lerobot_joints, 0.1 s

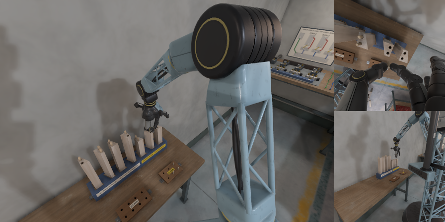R joints -6 24 16 109 -14 47 66, 648 188 276, 6 -5 -100, 81 -58 7, 4, tips 0 -17 176, 30 110 168, 0 10 179, -30 111 168. Torso joints 466. Base. Camera 24 192 908, 76 -10 -64, -13 -99 0
{"j1.pos": -6.1, "j2.pos": 23.9, "j3.pos": 16.4, "j4.pos": 108.9, "j5.pos": -14.1, "j6.pos": 47.0, "j7.pos": 66.4, "grip.pos": 2, "thumb_x.pos": 0.0, "thumb_y.pos": -16.6, "thumb_z.pos": 176.3, "index_x.pos": 30.3, "index_y.pos": 110.4, "index_z.pos": 168.1, "middle_x.pos": 0.0, "middle_y.pos": 10.3, "middle_z.pos": 178.7, "ring_x.pos": -30.3, "ring_y.pos": 110.6, "ring_z.pos": 167.5, "t1.pos": 466.0, "forward.pos": 0.0, "left.pos": 0.0, "turn_left.pos": 0.0}

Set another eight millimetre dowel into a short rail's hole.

{"j1.pos": -8.6, "j2.pos": 26.3, "j3.pos": 16.6, "j4.pos": 103.3, "j5.pos": -14.5, "j6.pos": 50.3, "j7.pos": 67.3, "grip.pos": 0, "thumb_x.pos": 0.0, "thumb_y.pos": -12.2, "thumb_z.pos": 174.5, "index_x.pos": 30.3, "index_y.pos": 110.4, "index_z.pos": 168.2, "middle_x.pos": 0.0, "middle_y.pos": 3.0, "middle_z.pos": 175.9, "ring_x.pos": -30.3, "ring_y.pos": 110.6, "ring_z.pos": 167.6, "t1.pos": 465.9, "forward.pos": 0.1, "left.pos": 0.0, "turn_left.pos": 0.0}
